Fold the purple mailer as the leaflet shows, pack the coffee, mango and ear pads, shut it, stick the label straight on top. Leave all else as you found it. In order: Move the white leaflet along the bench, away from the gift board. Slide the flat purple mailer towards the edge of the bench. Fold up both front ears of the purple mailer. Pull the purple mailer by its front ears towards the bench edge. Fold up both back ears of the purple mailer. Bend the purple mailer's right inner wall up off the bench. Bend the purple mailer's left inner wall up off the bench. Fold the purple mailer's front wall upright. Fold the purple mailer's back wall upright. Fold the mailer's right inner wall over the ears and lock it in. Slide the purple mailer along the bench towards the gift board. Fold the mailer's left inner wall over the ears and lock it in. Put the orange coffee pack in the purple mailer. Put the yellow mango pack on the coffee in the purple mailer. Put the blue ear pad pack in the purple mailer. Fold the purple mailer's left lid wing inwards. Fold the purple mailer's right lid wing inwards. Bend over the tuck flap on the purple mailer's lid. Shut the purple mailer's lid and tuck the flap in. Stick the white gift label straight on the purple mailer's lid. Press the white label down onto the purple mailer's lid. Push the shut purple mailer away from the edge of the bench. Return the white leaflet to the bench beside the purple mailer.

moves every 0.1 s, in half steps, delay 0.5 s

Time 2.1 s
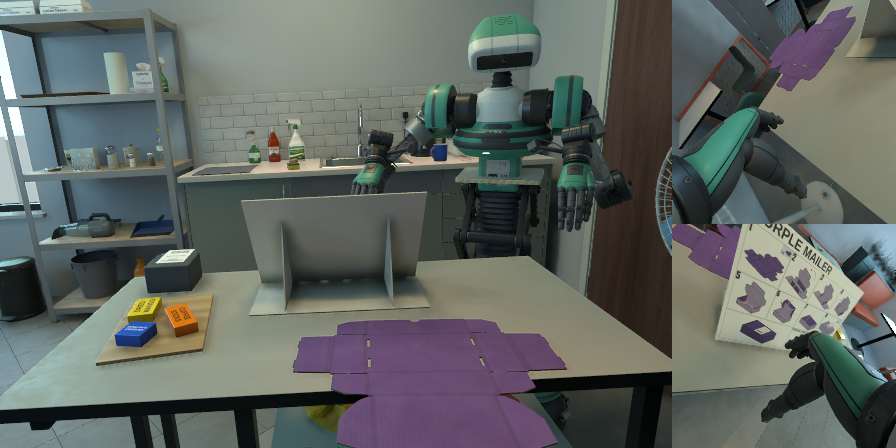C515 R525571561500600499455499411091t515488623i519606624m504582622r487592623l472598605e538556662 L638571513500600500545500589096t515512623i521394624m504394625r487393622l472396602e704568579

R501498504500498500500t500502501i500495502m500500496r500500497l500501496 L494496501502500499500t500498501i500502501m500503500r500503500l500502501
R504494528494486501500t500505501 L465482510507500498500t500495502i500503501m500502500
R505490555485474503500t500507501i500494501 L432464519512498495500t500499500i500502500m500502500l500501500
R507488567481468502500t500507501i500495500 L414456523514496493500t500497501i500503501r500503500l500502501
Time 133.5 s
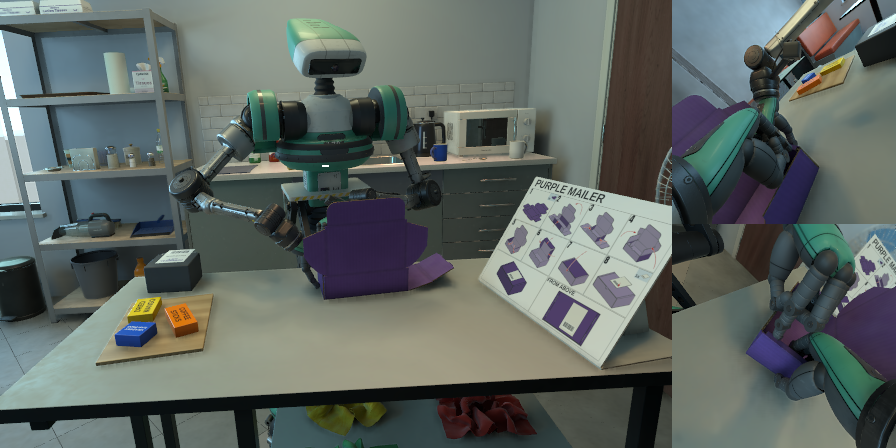C515 R487608518507600501597493521011t516538623i522565625m504564625r488561621l473563609e395551560 L488594532474590465553544572000t521456580i517451625m506456575r490460566l478461560e572574625

Rm500499500
Ri500497499 Li499497500
hold
R499496498i500497499 L505524497
R498490501t499498501i499500500m500501501r500502501l500499500 L503506495i499497500
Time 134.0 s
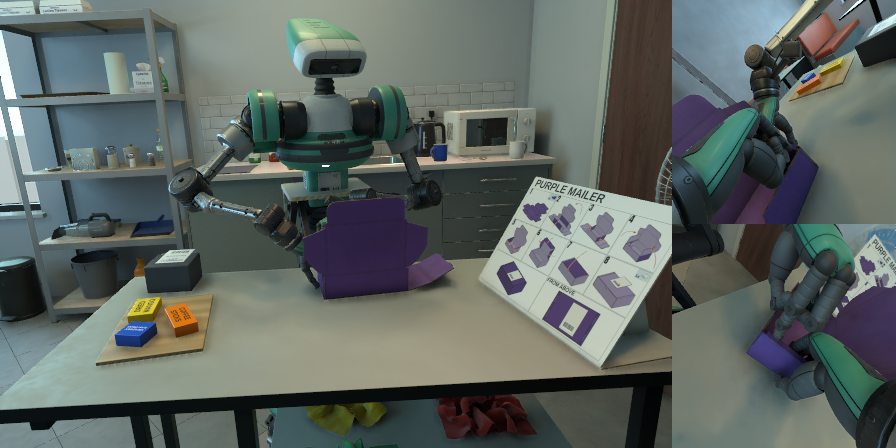C515 R486608518507600501597493521010t516538623i522563625m504564625r488561621l473563609e394551560 L487594532473590465553544572000t521456580i517451625m506456575r490460566l478461560e572574625

R498488501t499498502i499501501m500496501r500497501l500496500 L521492497
R500492500t499499501i499501500 L549480503
Rt499502501m500494500r500495500l500494500 L560476508502502499500i500498500
R501498502t500504500m500494499r500495500l500494500 L556480507502508499500i500501500
Rt500501500m500498499r500497500 L543486502503512497500
